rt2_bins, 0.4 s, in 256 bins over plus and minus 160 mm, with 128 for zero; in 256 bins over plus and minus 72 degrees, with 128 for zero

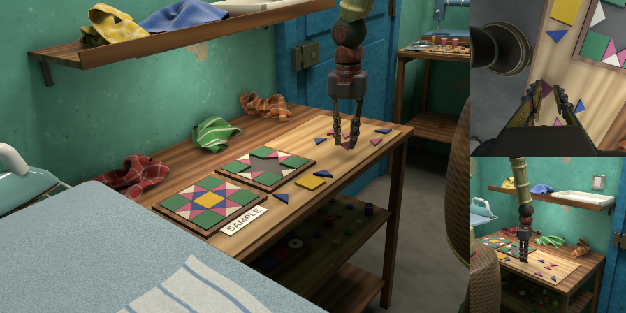R 466 57 824, 0 0 -100, 91 42 0, 26. Camera -150 893 1273, 72 -54 -43, -63 -77 -9

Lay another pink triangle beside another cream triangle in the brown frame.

0 156 207 130 128 128 202 215
